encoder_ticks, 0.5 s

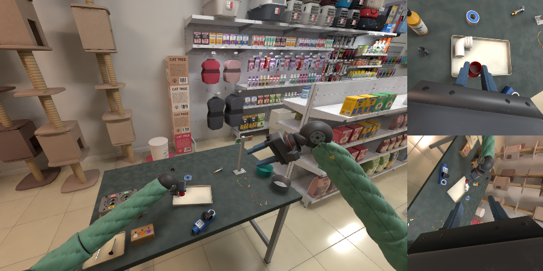R joints 10 52 17 134 -89 83 -113, 581 -356 457, 46 65 -60, 20 58 79, 58. L joints 47 21 -63 97 33 -68 -140, 833 -88 124, 51 -33 -79, -43 -90 10, 27. Torso joints 860. Camera 151 -30 800, 86 -24 -44, -27 -96 0
2159,2635,2237,3578,1032,2991,762,58,2585,2288,1336,3149,2419,1273,452,27,860

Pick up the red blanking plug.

2184,2622,2102,3576,918,2961,565,58,2603,2231,1389,3161,2555,1087,568,0,861
